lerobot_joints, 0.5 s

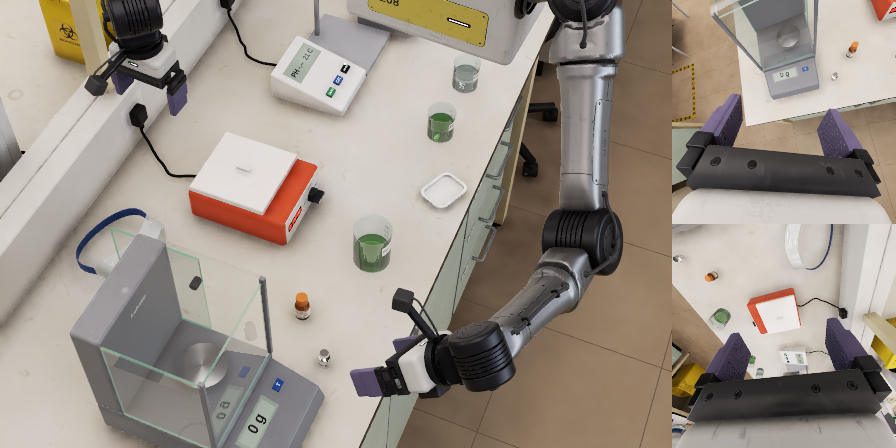R joints -28 129 8 130 104 -50 47, 375 -358 1327, 0 0 -100, 0 -100 0, 94. L joints 41 22 -18 76 77 -91 88, 617 183 1242, 8 -76 -64, -90 22 -37, 94. Torso joints 650. Base. Camera 1299 463 2527, -54 -28 -79, -46 89 0
{"right_j1.pos": -28.2, "right_j2.pos": 128.7, "right_j3.pos": 7.8, "right_j4.pos": 129.8, "right_j5.pos": 103.7, "right_j6.pos": -50.1, "right_j7.pos": 47.4, "right_grip.pos": 100, "left_j1.pos": 41.0, "left_j2.pos": 21.7, "left_j3.pos": -18.0, "left_j4.pos": 76.3, "left_j5.pos": 77.0, "left_j6.pos": -90.6, "left_j7.pos": 88.0, "left_grip.pos": 100, "t1.pos": 649.8, "forward.pos": 0.0, "left.pos": 0.0, "turn_left.pos": 0.0}

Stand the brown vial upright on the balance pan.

{"right_j1.pos": -28.2, "right_j2.pos": 128.7, "right_j3.pos": 7.7, "right_j4.pos": 129.8, "right_j5.pos": 103.7, "right_j6.pos": -50.1, "right_j7.pos": 47.4, "right_grip.pos": 100, "left_j1.pos": 40.9, "left_j2.pos": 21.8, "left_j3.pos": -18.0, "left_j4.pos": 76.5, "left_j5.pos": 77.0, "left_j6.pos": -90.6, "left_j7.pos": 88.1, "left_grip.pos": 100, "t1.pos": 649.8, "forward.pos": 14.4, "left.pos": 0.5, "turn_left.pos": -2.1}
